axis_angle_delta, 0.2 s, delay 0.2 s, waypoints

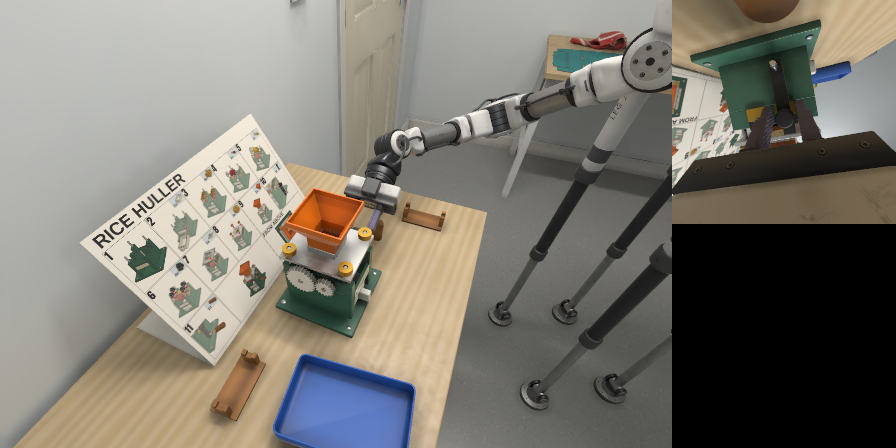R 790 111 99, 43 80 -42, -89 46 -1, 33. Base. Camera 841 611 614, -1 -72 -69, -100 4 -2

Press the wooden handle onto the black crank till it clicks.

position: 0.1 -0.1 0.1; rotation: -0.85 0.36 -0.38 0.1; gripper: 3.8
base: 0.0 0.0 0.1
